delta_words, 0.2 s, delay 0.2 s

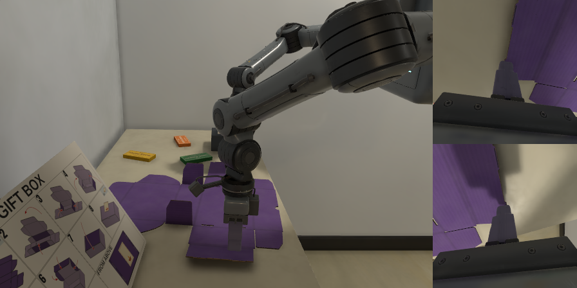R 100 444 1177, 1 100 7, 9 -7 99, 0. L 52 444 616, 0 100 -7, 9 7 99, 0. Base. Camera 510, 1 33 94, 100 -3 0

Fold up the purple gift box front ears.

R right 69 down 12 near 62 tipnear 4 L right 79 down 13 away 51 tipaway 4 open 1 B500500500
